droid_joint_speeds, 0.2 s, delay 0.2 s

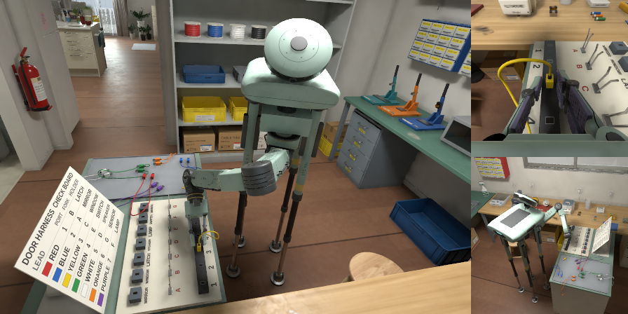R joints 9 110 113 129 112 111 -154, 566 -269 64, 78 28 -56, 33 -94 -1, 27. Torso joints 613. Base. Camera 1217 -108 861, -84 -7 -54, -13 99 7

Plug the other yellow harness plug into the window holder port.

[0.13, 0.13, -0.32, 0.09, -0.38, 0.17, -0.09, 0.77, 0.005, 0.000, 0.000, 0.00]
